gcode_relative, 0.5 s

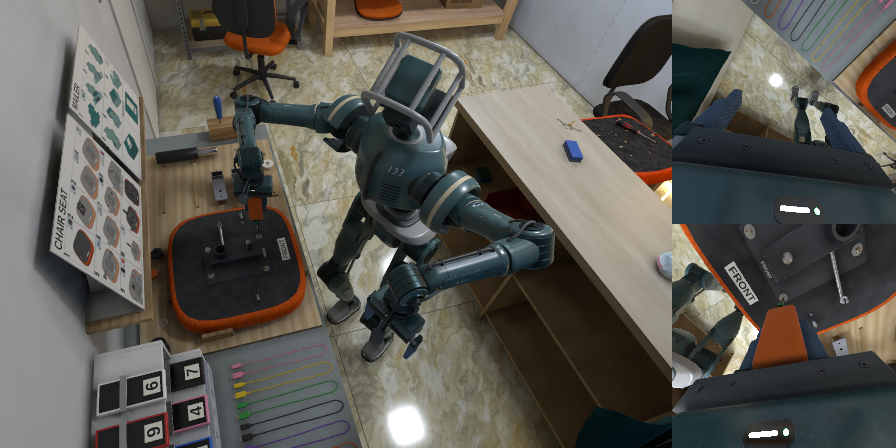R 405 -222 244, -2 -3 -100, 78 -62 0, 42. L 448 367 386, 0 0 -100, 0 -100 0, 110. Base. Camera 850 553 1277, -45 -43 -78, -75 66 7

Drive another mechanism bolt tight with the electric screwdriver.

T1 G91 G1 X-1.0 Y0.1 Z14.8 A0.0 B0.0 C0.0 S32.0
